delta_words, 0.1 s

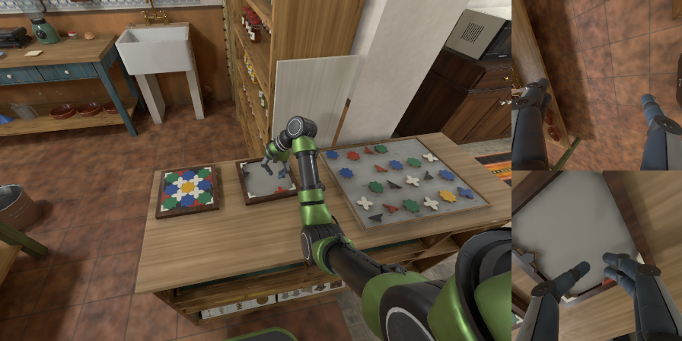R 79 634 574, 1 100 0, 97 -1 -22, 18, tips 0 -18 145, 12 17 146, -12 17 146. L -508 849 -52, -44 90 4, 89 44 -9, 126, tips 0 75 145, 12 -74 147, -12 -74 146. Base. Head -12 47. Camera 1499, 0 73 68, 100 0 0

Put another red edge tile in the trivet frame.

R right 91 near 28 tipnear 1 cw 19 open 1t500500500i500500500m500499500 L right 0t500500500i500500499m500500500 B500500500
